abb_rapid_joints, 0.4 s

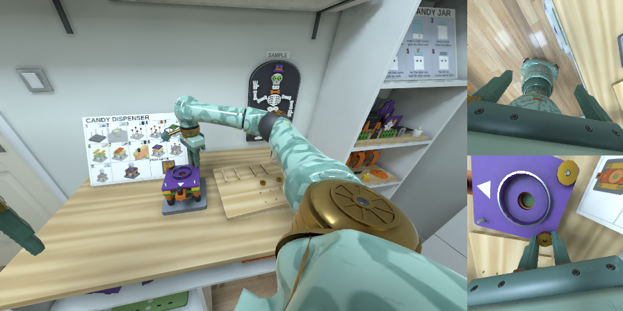R joints 104 63 -88 80 129 -117 -14, 540 -446 127, 0 0 -100, 95 -33 0, 23. L joints 140 15 -100 98 161 -105 111, 412 18 285, 0 0 -100, 0 -100 0, 110. Torso joints 262. Base. Head -60 32. Camera 144 -77 479, 43 -73 -53, -86 -51 0
T_ROB_R: MoveAbsJ [104.1,62.7,-88.1,80.5,129.3,-116.5,-14.2], vmax, fine, tool0;
T_ROB_R: g_MoveTo 23.4;
T_ROB_L: MoveAbsJ [140.4,15.2,-100.3,97.9,160.8,-104.9,111.1], vmax, fine, tool0;
T_ROB_L: g_MoveTo 110.0;
Set_torso [261.9];
Set_base [0.0,0.0,0.0];
Set_head [-59.5,31.8];

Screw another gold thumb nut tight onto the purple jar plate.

T_ROB_R: MoveAbsJ [105.6,62.3,-91.0,79.6,129.6,-114.7,7.1], vmax, fine, tool0;
T_ROB_R: g_MoveTo 13.6;
T_ROB_L: MoveAbsJ [140.3,15.0,-100.3,97.7,160.8,-104.9,111.1], vmax, fine, tool0;
Set_base [0.1,0.1,0.0];
